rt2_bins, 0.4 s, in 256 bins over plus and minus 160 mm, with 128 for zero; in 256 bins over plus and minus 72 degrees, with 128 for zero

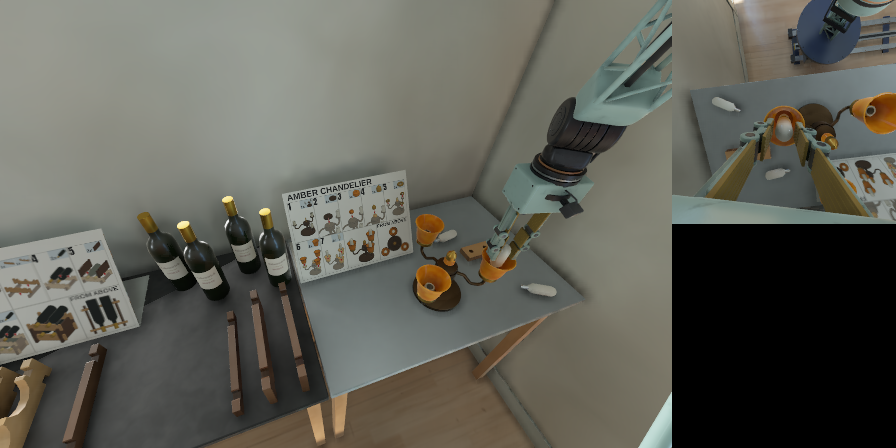R 642 -54 228, 0 0 -100, -34 94 0, 41. Base. Camera 59 233 780, 69 20 -69, 28 -96 0

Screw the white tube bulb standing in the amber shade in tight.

0 128 127 128 128 128 190 196 128 128 128
